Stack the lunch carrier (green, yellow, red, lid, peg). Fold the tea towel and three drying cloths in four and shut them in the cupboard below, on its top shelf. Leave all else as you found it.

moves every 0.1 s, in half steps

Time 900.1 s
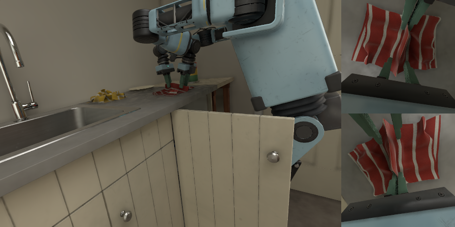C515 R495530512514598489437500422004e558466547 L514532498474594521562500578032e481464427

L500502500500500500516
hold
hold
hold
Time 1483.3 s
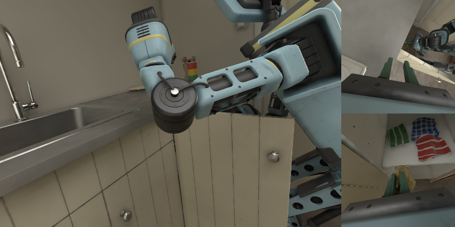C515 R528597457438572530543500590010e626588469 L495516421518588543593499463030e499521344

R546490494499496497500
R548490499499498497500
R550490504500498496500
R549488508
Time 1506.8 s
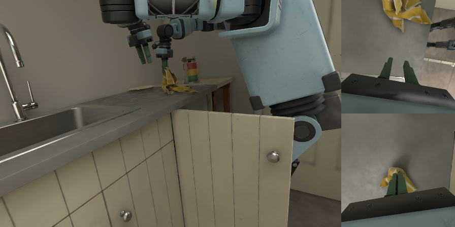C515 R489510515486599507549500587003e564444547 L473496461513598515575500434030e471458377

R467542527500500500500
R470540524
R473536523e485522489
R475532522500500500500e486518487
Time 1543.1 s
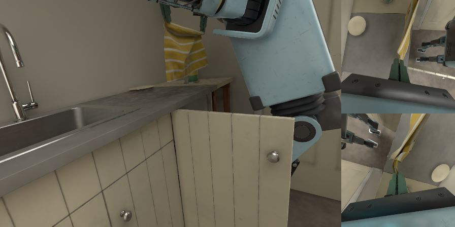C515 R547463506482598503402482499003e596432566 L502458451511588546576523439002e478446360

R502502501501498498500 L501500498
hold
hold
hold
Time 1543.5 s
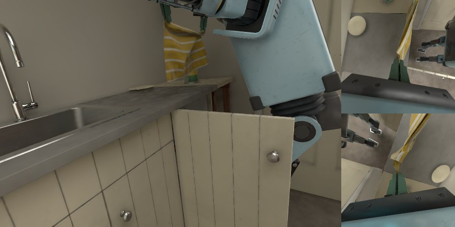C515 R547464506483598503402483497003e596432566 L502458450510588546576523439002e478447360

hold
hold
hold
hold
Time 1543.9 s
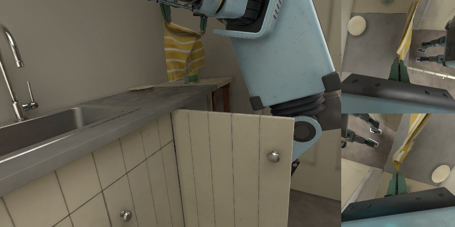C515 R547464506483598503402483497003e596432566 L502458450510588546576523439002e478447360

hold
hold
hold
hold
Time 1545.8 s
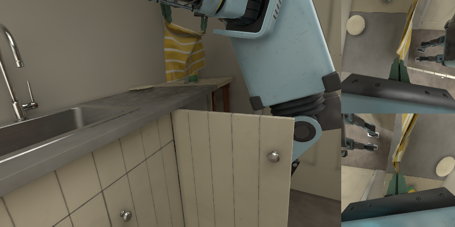C515 R547464505482598505403482516003e597431566 L503458450511589545576522439002e478447360

R502502494497534501500 L504504495499500497500
R502502494496534500500e503484493 L504504495
R503502497496532500500 L503502497e504492495
R505502498497532501500 L503502497e504496491
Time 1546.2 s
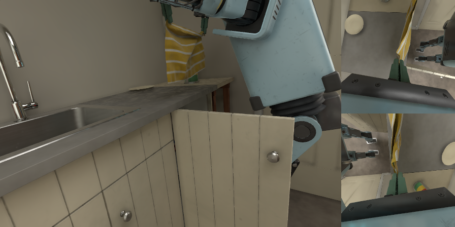C515 R548465504483598507410482540003e597428565 L504459449512589545576521438002e478446359

R504502495497534501500 L505502498499500497500
R502504494497534501500 L503504497
R503504497497532501500 L502504496
R503502497497532501500 L504502495
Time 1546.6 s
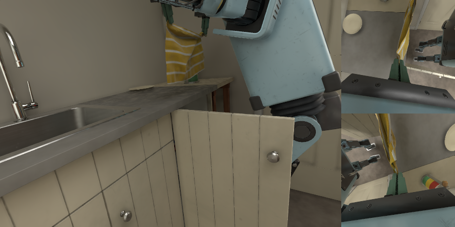C515 R549466504484598509424482562003e597426563 L505460448513589544576519438002e478447359

R504502495497532503500 L506502496498500499500
R504504495497534503500 L503504497
R503504497496534500500 L503504497
R502502496496532500500e505486493 L503502497499500497500
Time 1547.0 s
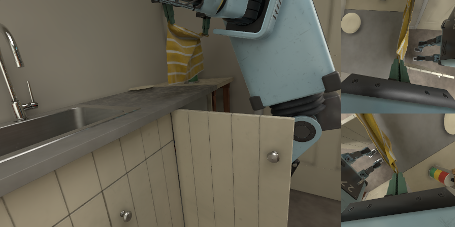C515 R550466503485598510442483580003e598424562 L506460448514589543576518438002e478447358

R502502496497532501500 L503502497
R504504495497534501500 L504504495
R506504496496534500500 L504504495498500499500
R506506496496532500500 L504506495
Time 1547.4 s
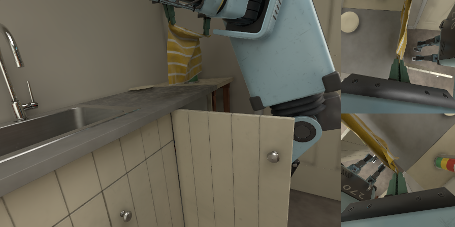C515 R551467502487599511464485592003e598421561 L506461447515589542577517438002e478447358

R505508498496532500500 L505508498497500497500
R505508498496532500500 L505508498
R506506496496534500500 L504508495499500497500
R506506496496534500500 L504508495499500497500
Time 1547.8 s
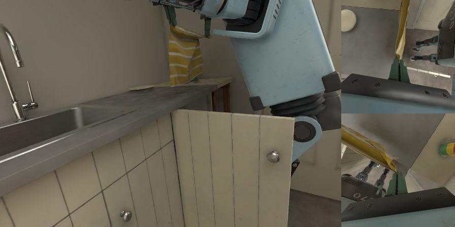C515 R552469501490599510488489599003e599420560 L507463446517590541577514438002e479448357

R504508495496532500500e507488494 L506508496
R503508497496530500500 L504506495496500498500
R503504497497518501500 L503504497
hold
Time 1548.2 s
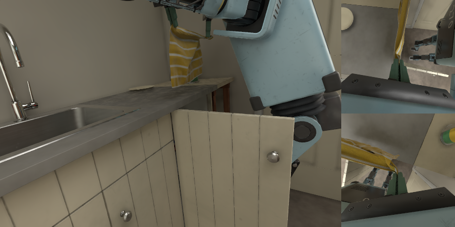C515 R553470500490599509505491599003e600418559 L508464445518590540577513437002e479449357

L500500500
hold
hold
R503504499498516499500 L501504498
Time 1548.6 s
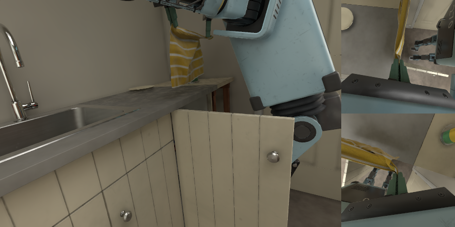C515 R552470500490599509505491599003e600418559 L508464445518590540577513437002e478449357

R505506498496530500500 L503506497499500497500
R506508496496532500500 L506508496
R503508497496532500500 L504508495497500497500
R504508495496534500500 L504508495
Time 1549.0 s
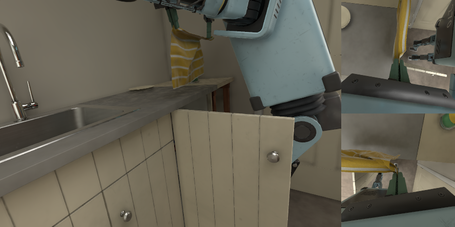C515 R553472499492599507530495595003e601417559 L509466445520590539577510437002e479449356

R506508496496534500500 L504506495
R506508496496534500500 L504506495498500499500
R505506498496532500500e508492497 L504508495497500497500
R505508498496532498500 L504510495497500497500
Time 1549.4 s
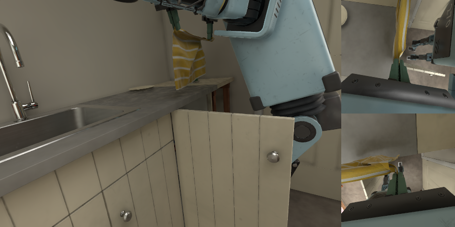C515 R555473498493600505553499585003e602416559 L511467444521590538577508437002e479450356

R505510498496534498500 L504510495496500498500
R505512498496534498500 L502510494496500498500
R504512500497534497500 L502510496497500497500
R504514502497536497500e503490493 L500512496497498497500
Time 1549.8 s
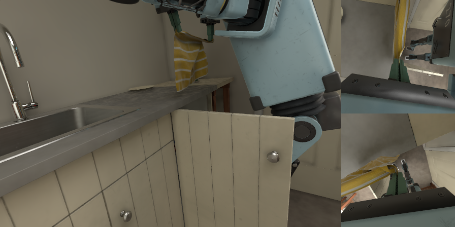C515 R555476497496600503572501569003e602415558 L512470443523590536578505437002e479451355

R504514502500536496500 L500514496494500498500
R506514502500534496500 L500516496494500498500
R506516502498534495500 L498516495494500498500
R506516502498536495500e494508504 L499514493494500498500
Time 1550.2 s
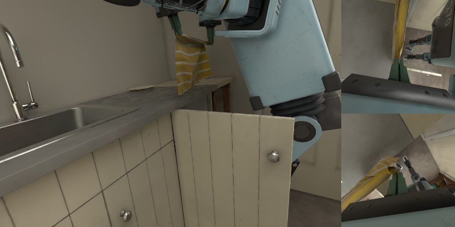C515 R555479497499600501587501549003e602414557 L512473443526590534578502437002e479452355

R507516505501536494500e490516509 L501514494494500498500
R507516505501536494500e491512505 L499514493494500498500
R507516503501536494500 L499514493
R507516503501536494500 L499512493496500498500
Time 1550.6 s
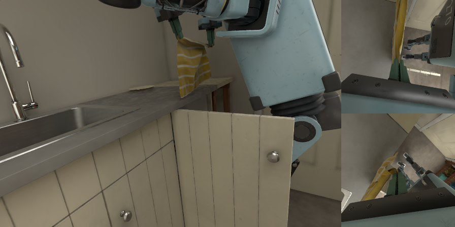C515 R556482497502600499597499525003e601416558 L513476443528590533578499437002e479454355

R507516503501534494500 L499514493494500498500
R507516503500534496500 L497514492494500498500
R507516505501534494500 L497514492494500498500
R507514505501532494500 L497512492494500499500
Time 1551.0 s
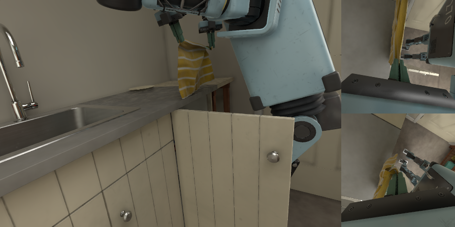C515 R556485496504600496600496501003e600416558 L513479442531590531577495437002e479455355

R507514505501530494500 L497510492494500499500
R507510505502520496500 L496508494
R506506507502512496500 Le502496494
hold
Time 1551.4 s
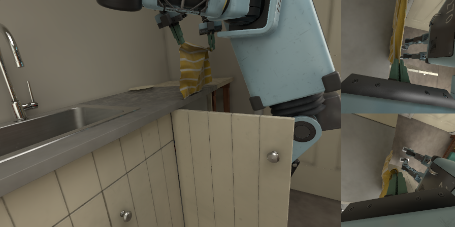C515 R557486496504600494599495489003e601416558 L514481442532590530577493437002e479456355

hold
hold
hold
hold
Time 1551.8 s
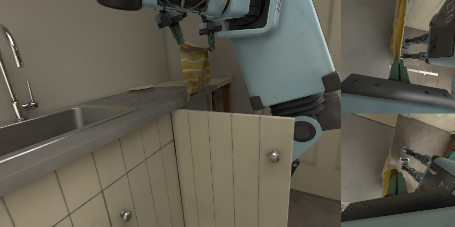C515 R557487496504600494599495489003e601416558 L514481442532590530577494437002e479455355

hold
hold
hold
hold
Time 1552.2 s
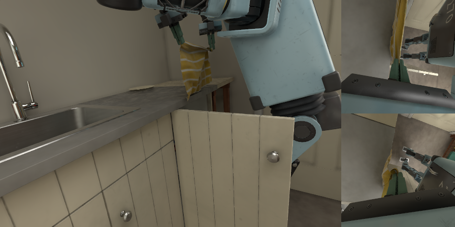C515 R557486496504600494599495489003e601416558 L514481442532590530577494437002e479455355

hold
hold
hold
hold
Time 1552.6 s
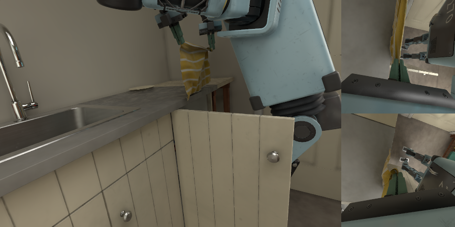C515 R557486496504600494599495489003e601416558 L514481442532590530577494437002e479455355

hold
hold
hold
hold
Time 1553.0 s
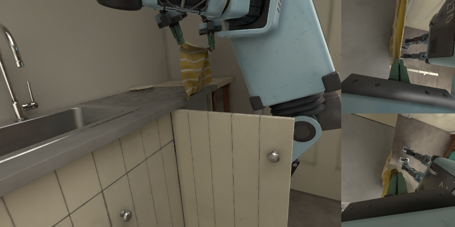C515 R557486496504600494599495489003e601416558 L514481442532590530577494437002e479455354

hold
hold
hold
hold
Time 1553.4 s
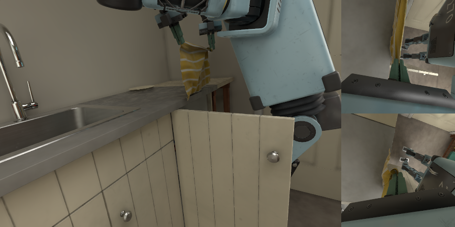C515 R557486496504600494599495489003e601416558 L514481442532590530577494437002e479455354

hold
hold
hold
hold
hold
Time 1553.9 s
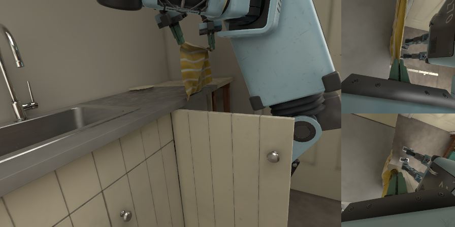C515 R557486496504600494599495489003e601416558 L514481442532590530577494437002e479455354

hold
hold
hold
hold
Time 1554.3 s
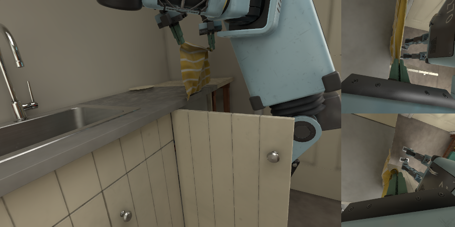C515 R557486496504600494599495489003e601416558 L514481442532590530577494437002e479455354

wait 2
R505500504 L496498494
R506498502503502497500 L498496495
R506492501503506497500 L502494494
R506486496503508497500 L507492494497500501500
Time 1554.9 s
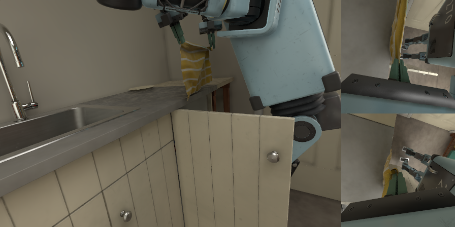C515 R557485495505600494599495486003e601415558 L514480442532590530577493437002e479455355

R508482491503510497500 L512490492
R513484486503510497500 L517490492
R516488483503512499500 L521492487
R519492482503512499500 L522496485
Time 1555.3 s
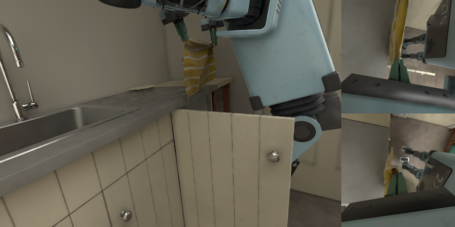C515 R559482492505600495598494479003e601411555 L518478441532590529577493437002e479454355

R517496486501508498500e505484487 L516498487
R510498491500504500500 L508498491
R503500497500502500500 L504500495
hold
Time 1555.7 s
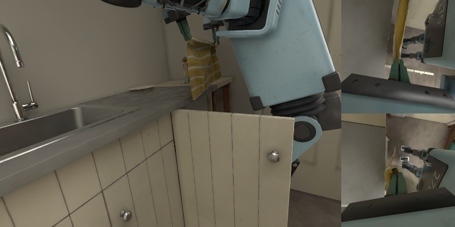C515 R561482490505600495596494474003e602409553 L520478439532590529577493437002e479454354

hold
hold
hold
hold
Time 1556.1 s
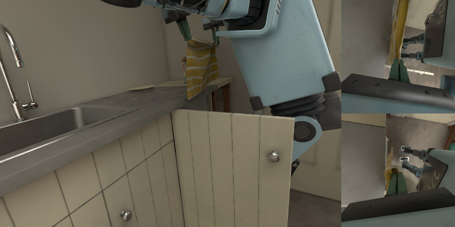C515 R561482490505600495597494475003e602409553 L521478439532590529577493437002e479454354

hold
hold
hold
hold
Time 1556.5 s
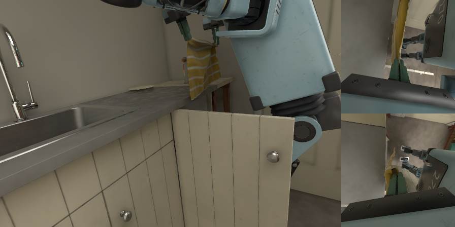C515 R561482490505600495597494475003e602409553 L520478439532590529577493437002e479454354

hold
hold
hold
hold
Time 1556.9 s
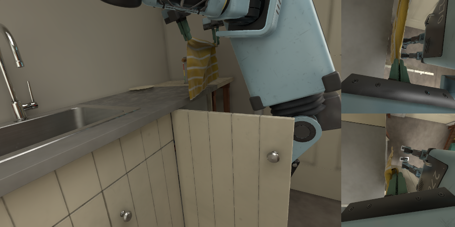C515 R561482490505600495597494475003e602409553 L521478439532590529577493437002e479454354

hold
hold
hold
hold
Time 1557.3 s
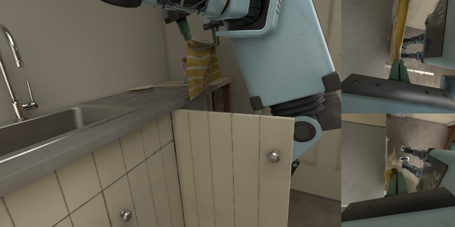C515 R561482490505600495597494475003e602409553 L521478439532590529577493437002e479454354

hold
hold
hold
hold
